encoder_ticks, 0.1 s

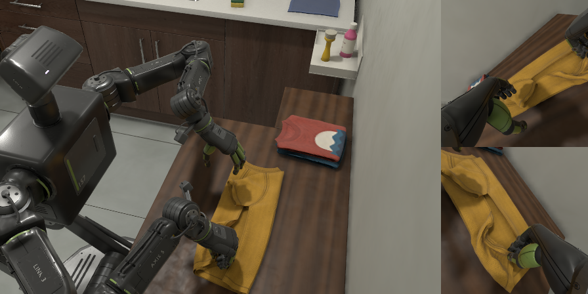R joints 78 38 -74 111 61 -80 47, 484 -92 25, -10 -5 -99, 92 39 -11, 0, tips 16 39 125, 22 51 126, 4 48 126, -13 47 122, -27 49 109. L joints 98 48 -83 129 66 -91 80, 431 142 99, -1 0 -100, -100 0 1, 66, tips 15 -6 124, 21 -88 125, 4 -87 125, -12 -88 122, -28 -90 109. Torso joints 326. Base. Camera 624 -614 933, -18 70 -70, 97 26 1
2937,2485,1206,3309,2746,1134,2584,0,16,39,125,22,51,126,4,48,126,-13,47,122,-27,49,109,3159,2590,1107,3510,2798,1012,2953,66,15,-6,124,21,-88,125,4,-87,125,-12,-88,122,-28,-90,109,326,0,0,2048

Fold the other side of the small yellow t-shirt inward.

2940,2487,1208,3308,2747,1128,2591,0,17,56,119,20,41,122,5,43,123,-13,47,122,-27,49,109,3159,2590,1107,3510,2798,1011,2953,66,15,-5,125,21,-88,125,4,-87,125,-12,-88,122,-28,-90,109,326,0,0,2048
